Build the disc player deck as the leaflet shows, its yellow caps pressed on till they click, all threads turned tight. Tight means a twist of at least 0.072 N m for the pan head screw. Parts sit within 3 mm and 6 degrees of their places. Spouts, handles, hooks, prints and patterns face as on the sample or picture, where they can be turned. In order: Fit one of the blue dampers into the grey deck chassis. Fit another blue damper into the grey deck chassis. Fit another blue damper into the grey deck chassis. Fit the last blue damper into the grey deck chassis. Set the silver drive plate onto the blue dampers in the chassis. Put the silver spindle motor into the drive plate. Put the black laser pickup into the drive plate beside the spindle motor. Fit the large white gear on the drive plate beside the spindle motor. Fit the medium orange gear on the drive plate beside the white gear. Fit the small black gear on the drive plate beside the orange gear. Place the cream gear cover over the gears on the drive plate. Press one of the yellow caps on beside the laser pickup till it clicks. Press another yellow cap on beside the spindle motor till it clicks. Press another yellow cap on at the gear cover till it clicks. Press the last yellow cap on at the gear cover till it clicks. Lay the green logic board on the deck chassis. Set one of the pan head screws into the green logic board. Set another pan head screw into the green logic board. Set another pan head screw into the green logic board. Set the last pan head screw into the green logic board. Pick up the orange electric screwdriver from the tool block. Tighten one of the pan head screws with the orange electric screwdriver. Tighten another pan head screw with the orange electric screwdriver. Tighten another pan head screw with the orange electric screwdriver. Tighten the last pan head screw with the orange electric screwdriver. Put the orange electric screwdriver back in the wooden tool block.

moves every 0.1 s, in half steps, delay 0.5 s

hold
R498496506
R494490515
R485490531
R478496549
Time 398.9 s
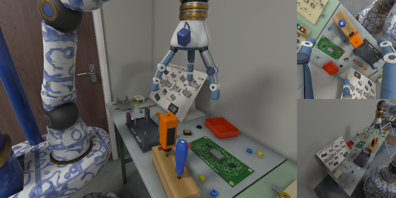C523 R520530335500600500441500581142t500418647i571541647m429541647e443486351

R477502551
R482508538
R490508520
R494504508
hold
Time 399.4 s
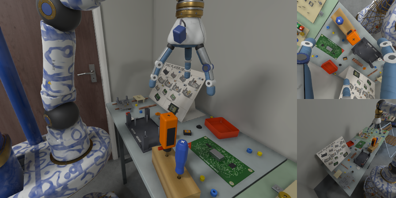C523 R517529341500600500441500581142t500418647i571541647m429541647e439485354

hold
hold
B500497500
B500490500
B500480500
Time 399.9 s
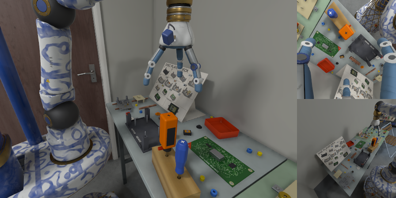C523 R515530347500600500441500581142t500418647i571541647m429541647e436484356

B500470500
B500461500
B500454501
B499450501
B499448500
B500448500
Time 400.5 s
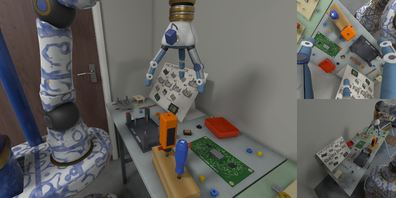C523 R518530342500600500441500581142t500418647i571541647m429541647e440484350

B500450500
R502500501 B500455501
B500461500
B500469500
B500479500
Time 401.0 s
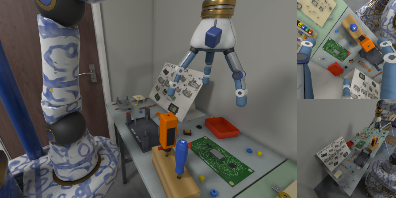C523 R532530322500600500441500581142t500418647i571541647m429541647e455484330

B500490500
hold
hold
hold
hold
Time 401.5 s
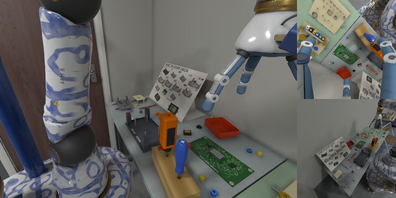C523 R545530306500600500441500581142t500418647i571541647m429541647e466484315

R500504500t500504500i497498500m503498500
R499506502500502500500t500509500i492495500m508495500
R499512502500504500500t500512500i490494500m510494500
R499516502500504500500t500510500i491495500m509495500
R500522504500506500500t500507500i491495500m509495500
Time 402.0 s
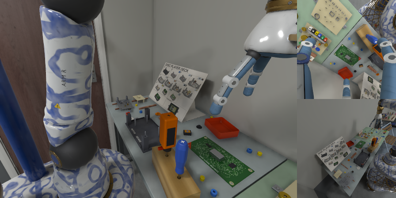C523 R546530305500600500441500581142t500418647i571541647m429541647e467484314

R500526504500506500500t500505500i491495500m509495500
R500530504500508500500t500505500i491495500m509495500
R498534506500510500500t500506500i491495500m509495500
R500540506500510500500t500507500i491495500m509495500
R500542506500510500500t500508500i491495500m509495500
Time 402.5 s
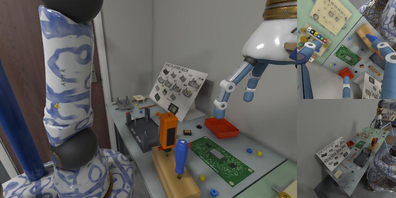C523 R546534305500600500444500583118t500433647i558533647m442533647e466484315

R500544506500512500500t500508500i490494500m510494500
R497544507500512500500t500508500i490494500m510494500
R499542508500510500500t500508500i490494500m510494500
R500542506500510500500t500508500i489494500m511494500
R500544506501512498500t500511500i489494500m511494500
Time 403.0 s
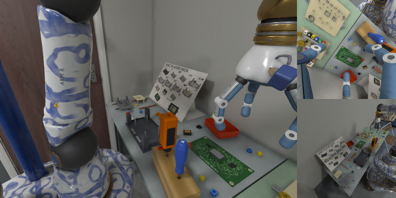C523 R546544307499600500451500587091t500442647i544526647m456526647e465484315

R500544506501512498500t500512499i489494499m511494499
R500542506500510500500t500513499i495497499m505497499
R500542506500510500500t500513500i495497500m505497500
R499544508500512500500t500512500
R499542508500512500500t500502499i495497498m505497498
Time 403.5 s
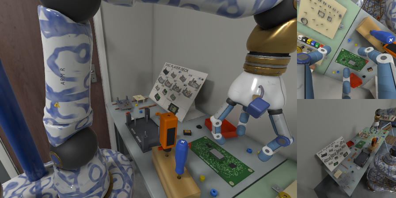C523 R545555309499600500460500592058t500456647i529517647m471517647e465483316

R500544506500512500500t500513495i480489491m520489491
R500544506500510500500t500502500i499499500m501499500
R498544506500510500500t500511497i490494495m510494495
R500542506500512500500t500497503i509505504m491505504
R500542506498512499500
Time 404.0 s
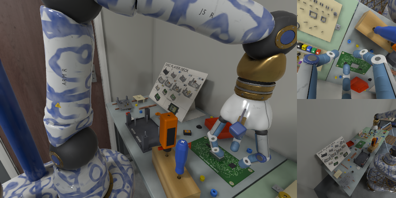C523 R545567311499600500469500595034t500473646i521512646m479512646e467484315

R499542508498510499500
R499542508501510498500
R500542506501510498500
R500540506500510500500
R498538506500510500500
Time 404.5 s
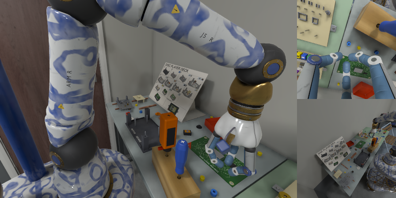C523 R545578312499600500479500598023t500478646i516509645m484509645e470485314

R498536506500510500500
R498534504500508500500
R500530504500508500500
R500528504500506500500
R498522504500506500500
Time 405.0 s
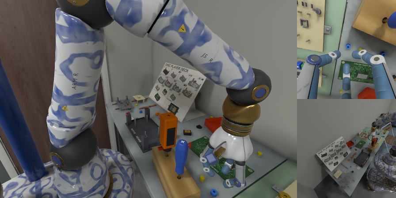C523 R545589314500600500488500599030t500477647i520511646m480511646e474486313

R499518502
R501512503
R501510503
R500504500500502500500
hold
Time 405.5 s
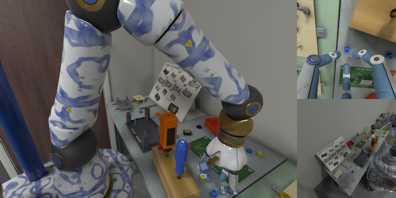C523 R544597315499600500495500600030t500477647i520511646m480511646e478488313

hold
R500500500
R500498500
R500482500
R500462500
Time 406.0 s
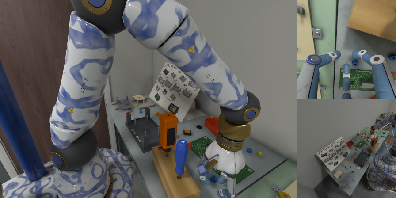C523 R545599315499600500496500600030t500477647i520511646m480511646e479488312

R500434504500504500500
R504414510500512500500
R510416524500530500500
R516438539500550500500
R520488545500560500500
R519538543500558500500e536512497
R512578529502540501500
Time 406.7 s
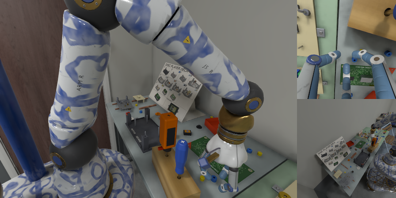C523 R545589316500600500498500600030t500477647i520511646m480511646e473486315

R506590516503522499500
R501576507
R499550502
R500524500
R500508500500500500500
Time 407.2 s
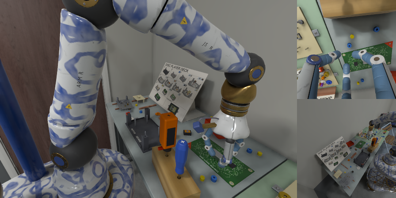C523 R549585325500600499541501591030t500477647i520511646m480511646e478487316

hold
hold
R500506500
R500516500
R501526498
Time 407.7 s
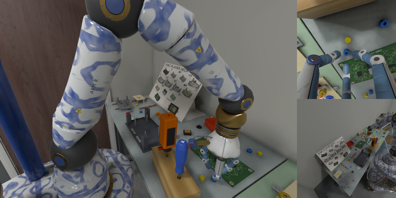C523 R549599327500600500546500589030t500477647i520511646m480511646e484490315

R500528500
R498524499
R500516500498500499500
R501508498
hold
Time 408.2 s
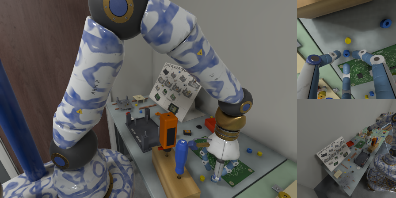C523 R549602326500600500546500589030t500477647i520511646m480511646e485491315

hold
Rt500504500i498499500m502499500
Rt500506500i496498500m504498500
Rt500506500
Rt500506500i496498500m504498500
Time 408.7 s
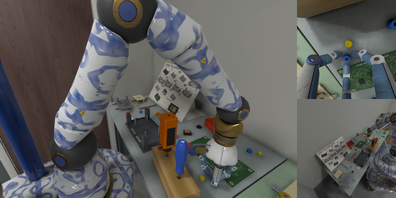C523 R549606326500600500546500589030t500477647i520511646m480511646e488492315

Rt500506500i496498500m504498500
Rt500506500i496497500m504498500
Rt500506500i496497500m504497500
Rt500502499i498499499m502499499
Rt500505497i494497497m506496497
Rt500508495i490494494m510494494
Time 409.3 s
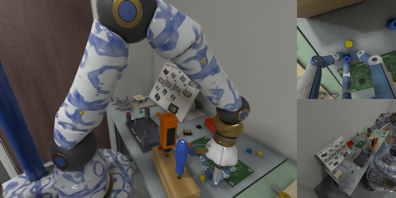C523 R549606326500600500546500589019t500484647i516509647m484509647e487492315

Rt500509495i489494494m511493494
Rm511493494
hold
hold
R499484502
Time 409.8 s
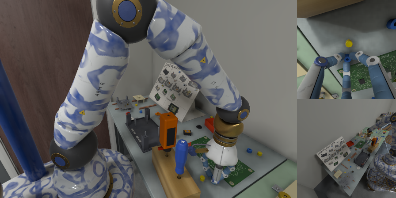C523 R549606326500600500546500589013t500488647i513508647m486508647e487492315

R498466504
R496446520500502500500
R494438541500504500500
R489448569500508500500
R484464591500512500500
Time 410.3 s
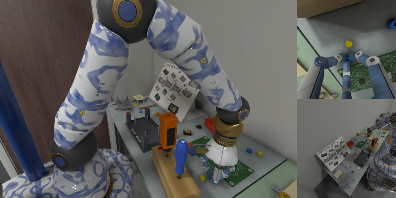C523 R549606326500600500546500589011t500489646i512507646m487508646e487491315

R482478601501512503500
R479482602502512501500
R471484601502514501500
R462482597500514500500
R445482586500514500500
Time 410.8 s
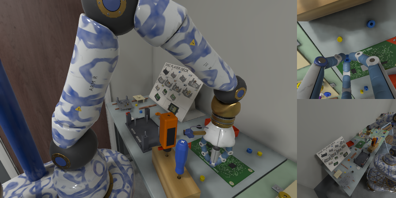C523 R548593337501600499550500587011t500489646i512507646m487508646e480488320

R430480575502516501500
R414480555502516501500
R406482539502514501500
R400482521500512500500
R396482511499512502500
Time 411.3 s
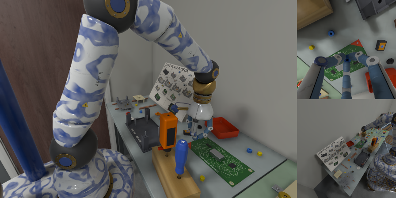C523 R540588363500600499560501580011t500489646i512507646m487508646e477487328

R394484504501514503500
R398490501501512503500t500506497i490496495m511493494
R413506501501510503500
R433526500499508502500
R461536501
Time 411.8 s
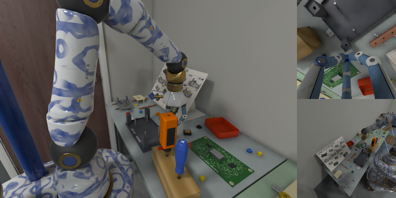C523 R517584374501600499570500571011t500489646i512507646m487508646e459483328

R485532500
R497520501
hold
hold
hold
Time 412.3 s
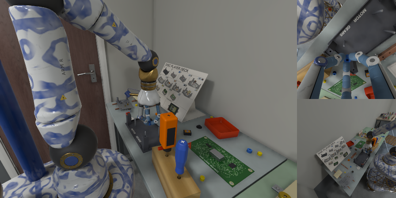C523 R495585375501600499577500564011t500489646i512508646m487508646e445482325

R498506495t500509496i488494494m514493492
R495512491t500515492i481490488m521489486
R497514492t500517490i479488485m524487483
R499512497i479488485
R500514500i479489486
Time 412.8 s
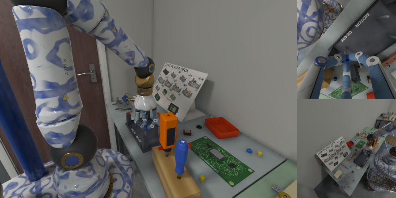C523 R494589375500600499577500564011t500489646i512508646m487508646e447482326

R498518499i479490487
R500524500
R502530501501500498500
R502538501
R501544498
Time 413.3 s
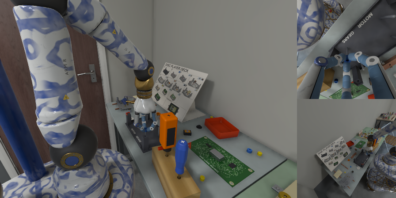C523 R493592374500600500577500564008t500490646i511506645m488508645e448482326

R501546498i477492486m522486484
R500546500
R502540501
R502530501
R503526499t500517490i479488486m522487486
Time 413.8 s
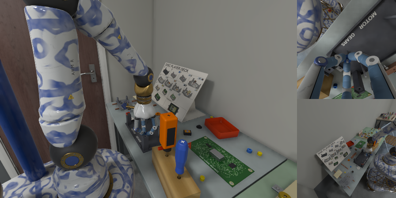C523 R493599374501600500577500564009t500490646i512506645m488508645e454482328

R503524499t500513493i484490490m517489490
R503512499t500504499i494497498m506496498
R503500499t500499501i500500501m500500501
Rt500499500i500501500m499500500
R500502500t500499499i501501500m499501500
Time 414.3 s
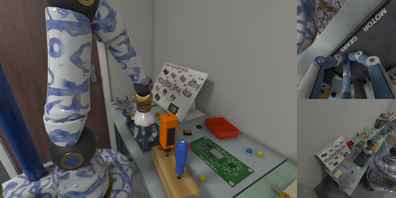C523 R492606374501600500576499564010t500490645i512507645m487508645e460483330

Rt500498499i501501499m498501499
Ri501502500m498501500
Rt500498500i501502500m498501500
Rt500499500m499501500
R500496500m501500500
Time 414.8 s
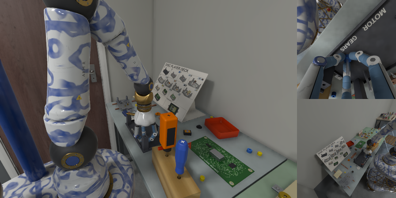C523 R493605374501600500577499564014t500488646i514507646m486509645e459483330

R500484500
R502468501t500497501
R501444503t500496501i501500501m499500501
R499426513500496500500t500493501i504502501m496501501
R494438545499488502500t500494501i505502501m495502501
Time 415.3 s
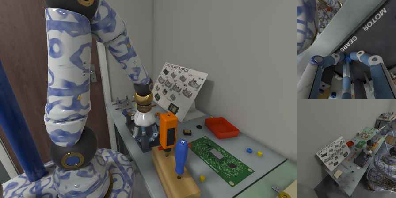C523 R493605374501600500577500564018t500485645i515509645m484510645e459483330

R492464581499478502500
R493482601499472502500
R489486604500472500500
R488486603502472501500t500499500e575518540
R489488606502470501500
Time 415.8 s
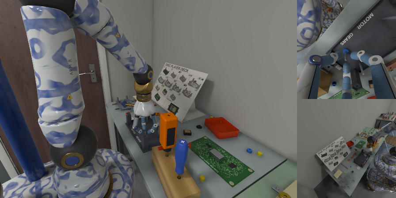C523 R492592378501600500574499567026t500479646i518511646m482511646e450482327

R492488603502472501500
R489488606502472501500
R488488603502472501500
R489492604502470501500
R491508600502472501500
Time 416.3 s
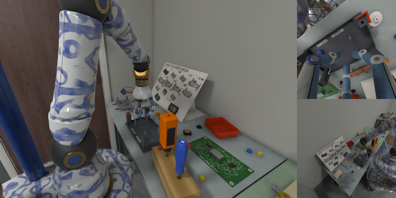C523 R490588404500600499555501583031t500477646i520511646m480512646e468486337

R491528594503474499500
R492552570503480499500
R495568543503488499500
R499560519
R500542506
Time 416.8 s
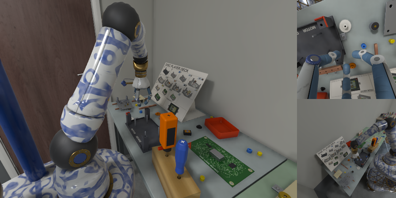C523 R487586431499600499532501595031t500476646i520511646m480512646e481496355

R500522500
hold
hold
hold
hold
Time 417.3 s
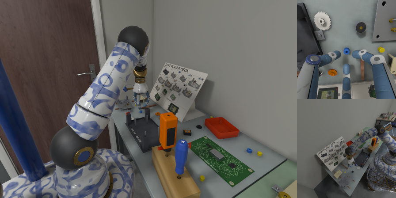C523 R486599442500600500522500597031t500476646i520511646m480512646e485506367

R498512499
R496524498
R496530498
R499524497
R501514498
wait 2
